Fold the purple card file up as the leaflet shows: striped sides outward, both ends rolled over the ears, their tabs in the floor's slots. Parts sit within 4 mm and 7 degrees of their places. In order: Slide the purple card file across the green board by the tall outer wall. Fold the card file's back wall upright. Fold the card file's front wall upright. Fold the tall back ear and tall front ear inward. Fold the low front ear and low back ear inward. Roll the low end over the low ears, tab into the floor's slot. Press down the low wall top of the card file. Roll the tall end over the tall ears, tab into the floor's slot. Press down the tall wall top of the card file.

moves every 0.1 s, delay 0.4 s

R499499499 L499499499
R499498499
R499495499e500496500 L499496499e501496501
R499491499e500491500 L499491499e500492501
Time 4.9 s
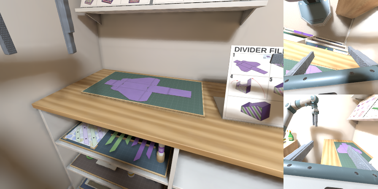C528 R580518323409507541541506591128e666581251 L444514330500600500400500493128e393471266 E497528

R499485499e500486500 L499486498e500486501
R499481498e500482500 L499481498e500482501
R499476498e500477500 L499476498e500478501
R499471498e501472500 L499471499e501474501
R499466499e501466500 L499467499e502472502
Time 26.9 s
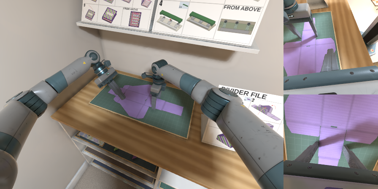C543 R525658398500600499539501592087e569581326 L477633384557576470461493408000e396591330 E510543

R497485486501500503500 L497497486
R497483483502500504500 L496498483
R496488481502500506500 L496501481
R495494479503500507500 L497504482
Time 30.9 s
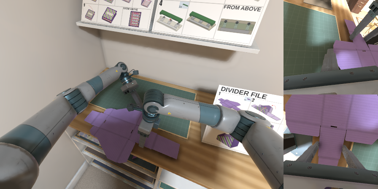C543 R507651335491600503537500593087e595598314 L504650380550568446467457416000e432595340 E510543

R526503556500503497500 L510459517519501492500
R526507556500503496500 L507471510520502491500
R523511550499502495500 L501486499521501491500
R520513541499501495500 L495497485521501491500
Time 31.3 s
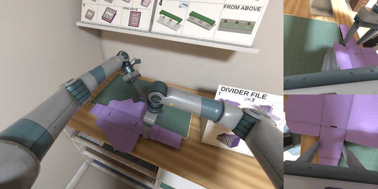C543 R512651348491600503537501593087e596595315 L508636388552570451464466413000e436586344 E510543

R514513529499501495500 L489510472519501491500
R509511519500501496500 L484518462517501492500
R504507510500501497500 L482525457515501493500
R502504504 L482529456514500493500
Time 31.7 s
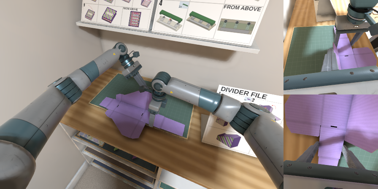C543 R520654365495600501539501592087e595591317 L511627392558574466461489409000e427584343 E510543

L485532463511500494500
L488531469509500495500
L489521472508500496500
L488508470508501496500
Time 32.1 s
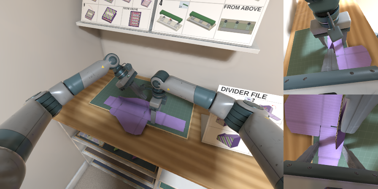C543 R523658372500600500540500592087e590590319 L506633381564574481460511409000e408594334 E510543

L484498461509501496500
R503498500 L480494452509501496500
R503494501501503502500 L476499442510501496500
R503489501502503504500 L474505438510501496500
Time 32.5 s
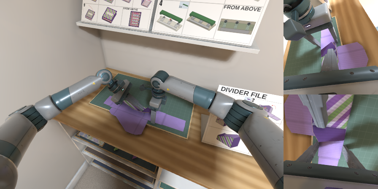C543 R522658372500600500539500592087e590590319 L502642372569572490462524411000e394602323 E510543

R501484500503501506500 L475506440508501496500
R501481499503500507500 L476505443505501497500
R500482498503500507500 L481509454
R501487499502500506500 L487516466
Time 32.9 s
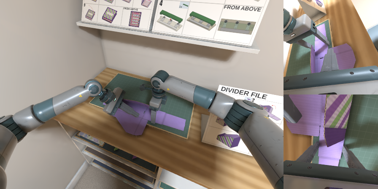C543 R523657372499600500540500592087e590590320 L496641357572570498463535414000e381604311 E510543

R500492499 L495524484
L501529497
L505524508
L507513513
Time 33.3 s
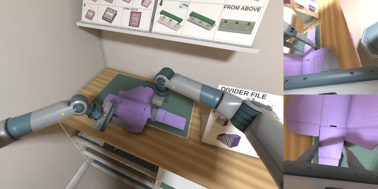C543 R523652373493600504540499592087e595589319 L488644341574567502464542417000e367601297 E510543

R501499498 L507496513
L505482510
L505469508499500501500
R499500497 L506460509497500502500
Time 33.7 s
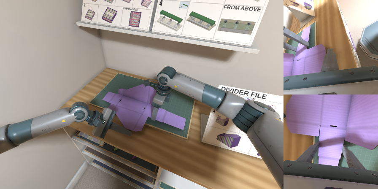C543 R523651373490599504540500592087e597589318 L488652339574567501464542417000e366604293 E510543

R498502497 L508454515493499504500
R498504496 L512452521489499505500
R498507496499498500500 L515456529485499507500
R498509496 L518462536483500508500
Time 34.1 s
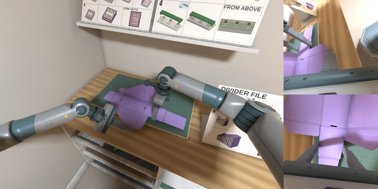C543 R524651373491599505541499591087e597589318 L489647343574568500463540416000e368604296 E510543

R498510497498498499500 L521472542480500509500
R499510498498499498500 L523482547480500509500
R500509498498499496500 L525493550482500508500
R500507498498499495500 L526502552487500506500
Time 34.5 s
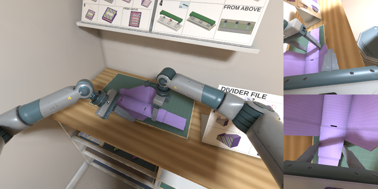C543 R523653373492600505541499591087e597589318 L492634350570571492462528412000e374600307 E510543

R501506499498499495500 L525513551493500504500
R500505499499500495500 L524522549
L521528544500499501500
R500501498500500498500 L518532538
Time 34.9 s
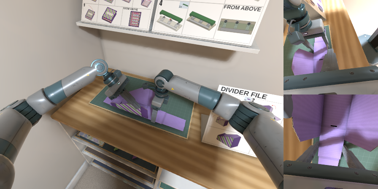C543 R523656372495600502540500592087e594590318 L499628365563574476460504409000e391596324 E510543

L514533530
L511531522
L506523513
hold
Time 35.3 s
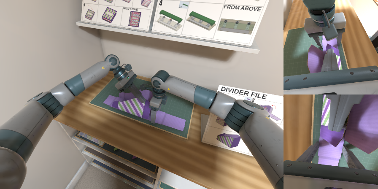C543 R523658372499600500540500592087e590590319 L506635380561574472459499409000e408595334 E510543

hold
hold
hold
hold
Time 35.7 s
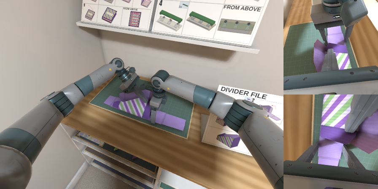C543 R523658372499600499540502592087e590590320 L509643387562573472459499409000e418597337 E510543

hold
hold
hold
hold
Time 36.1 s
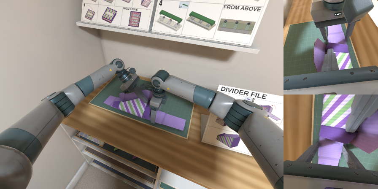C543 R523658372499600499540501592087e590590320 L509644388562574472460499408000e418597337 E510543

hold
hold
hold
L500502499
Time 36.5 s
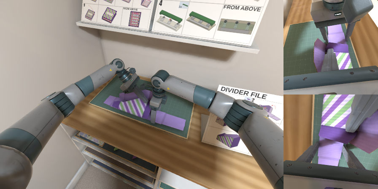C543 R523658372499600499540501592087e590590320 L509644388562574472460500408000e418597337 E510543

hold
hold
hold
hold
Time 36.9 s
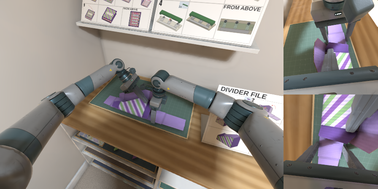C543 R523658372499600499540501592087e590590319 L509644388562574473460500408000e418597337 E510543

L499486497
L496471494
L487457495
L475452497500500499510
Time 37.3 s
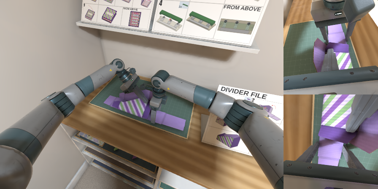C543 R523658372499600499540501592087e590590319 L509644388562574473460500408000e418597337 E510543

L462457500499500498507
L453466501499500498540
L447478505499500497534
L443489509499500497540
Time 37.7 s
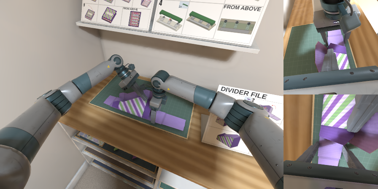C543 R523658372499600500540500592087e590590319 L507636387561574473460500408000e416595337 E510543

L440500514498500497540
L439508518498500497540
L441516521498501497540
L444521521499500497540
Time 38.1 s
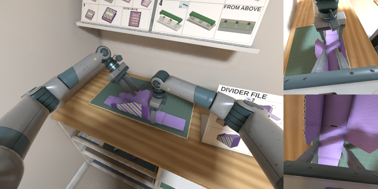C543 R523658372499600500540500592087e590590319 L493626388563572473461500408044e406590335 E510543

L451527520499500497516
L458533517499500498500
L471541511
L484547505
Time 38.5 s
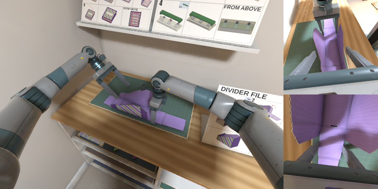C543 R523658372499600500540500592087e590590319 L473629394566569471460499408124e400588333 E510543

L496548500
L504543497
L517530491501500502500
L529519485502500503500
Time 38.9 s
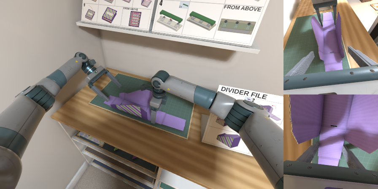C543 R523658372499600500540500592087e591590319 L460639400568566470460499408128e403588335 E510543

L538509481502500504500
L541504480502500504493
L539501481502500504500
L537500482502500504489
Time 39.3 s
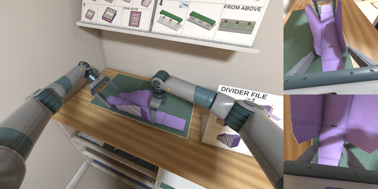C543 R523658372499600500540500592087e590590319 L462653399568567470460499408128e408592335 E510543

L534499483502500504500
L531499485502499504500
L522499489
hold
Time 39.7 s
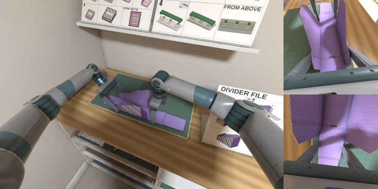C543 R523658372499600500540500592087e590590319 L474655393564571471460499408110e405597332 E510543

L505499497
L502499498500500500475
hold
hold
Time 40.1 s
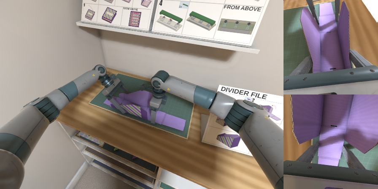C543 R523658372499600500540500592087e590590319 L483655389561574473460499408110e405599330 E510543

hold
hold
hold
R501500499500500499529
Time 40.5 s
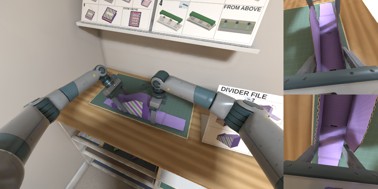C543 R523658372499600500540500592087e590590319 L483655389561574473461499408087e405599330 E510543

hold
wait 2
R500497499501500502500
R498494500502500504500
R494492502504500508500
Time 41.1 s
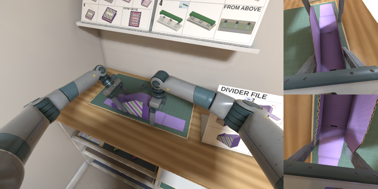C543 R523658372500600500540500592116e590589319 L483655389561574473461499408087e405599330 E510543

R487492505505500511500
R482495507506500513500
R480497508506500513500
R484498507505500510484
R489499504
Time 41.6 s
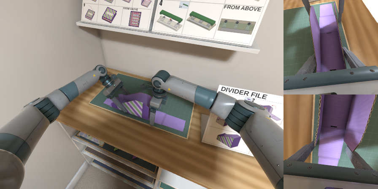C543 R522657372497600502540500592116e592590319 L483655389561574473461499408087e405599330 E510543

R494498502501500503475
R496499500
R496498501500500501490
R494499502500500501490
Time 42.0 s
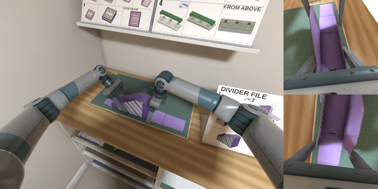C543 R516656375484598507540500592100e594593317 L483655389561574473460499408087e405599330 E510543

R494499503501500500490
R493499503501500500490
R495499502501500500469
R495499502
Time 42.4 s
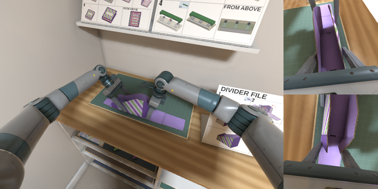C543 R514656376481598508540500592066e594593317 L483655389561574473461499408087e405599330 E510543

R494499503501501501490 L503499496
R492500505501501500494
R488500506
R484499508
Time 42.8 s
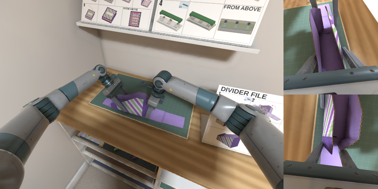C543 R513656376481598508539500592051e592593318 L483655390561575474461500408088e404599330 E510543

R481500509
R478500510
R479500510502501501511
R483500509502501501500
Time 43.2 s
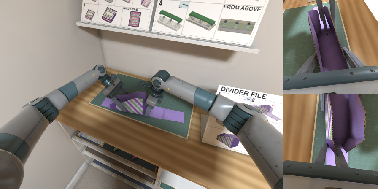C543 R511656377481598507540500592024e589592318 L483655390562574475462500407089e404599330 E510543

R486500507502501502517
R492498505
hold
R498498501
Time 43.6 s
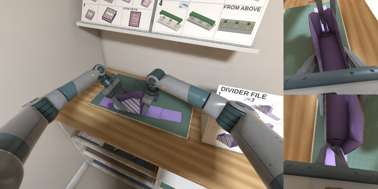C543 R506656379482598507539501592029e584591320 L482654391562575476463500407089e404599330 E510543

R499498500501501501493
R501498500
R505498498501501501486
R512499494
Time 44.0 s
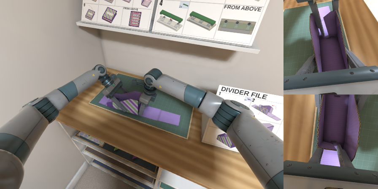C543 R503656381481598507539501592046e581591321 L483655390561575475462500408088e404599330 E510543

R520499490501500502494e523509491
R528498487503500506500
R529498486505500510508
R526497488507500515500
